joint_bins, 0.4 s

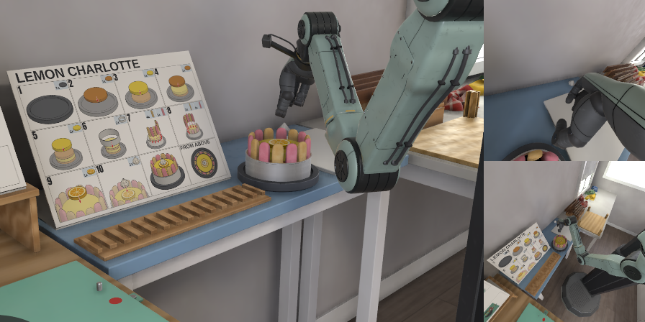R joints 91 29 105 -1 -95 26, 103 -644 111, 24 -9 -97, -37 -93 -1, 26, tips 22 25 128, 22 87 130, 8 53 89, -13 48 80. Torso joints 563. Base. Camera 589 749 486, -26 -91 -32, -96 27 2

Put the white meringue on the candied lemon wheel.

134 161 50 119 174 155 58 128 128 128 128 128 128 128 128 128 128 128 128 128 128 128 128
